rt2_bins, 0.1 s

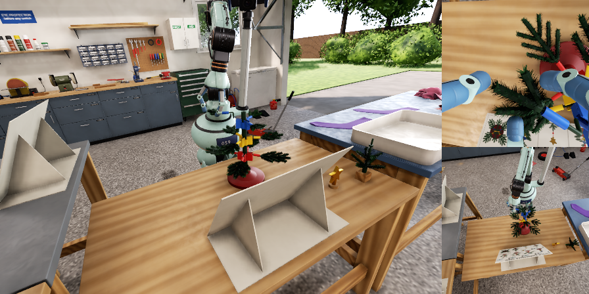R 325 -199 328, -11 -20 -97, 50 83 -23, 54, tips 0 -35 146, 30 17 146, -30 17 146. Base. Camera 1040 -512 537, -82 38 -43, 45 89 -8

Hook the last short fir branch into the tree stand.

0 128 128 128 128 128 128 186 128 128 128 128 128 128 128 128 128 128 128 128
